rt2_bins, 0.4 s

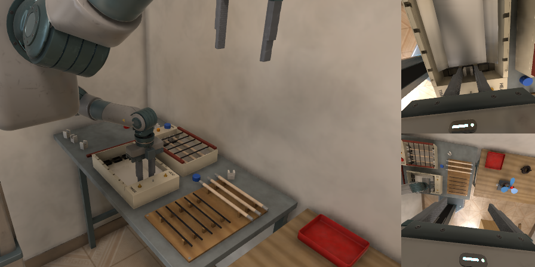R 435 -291 584, 0 0 -100, 0 -100 0, 128. L 393 75 23, 0 0 -100, 100 0 0, 36. Base. Camera -103 -767 725, 60 66 -45, 76 -65 5

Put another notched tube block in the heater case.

0 128 128 128 128 128 128 0 127 132 171 128 128 134 183 128 128 128
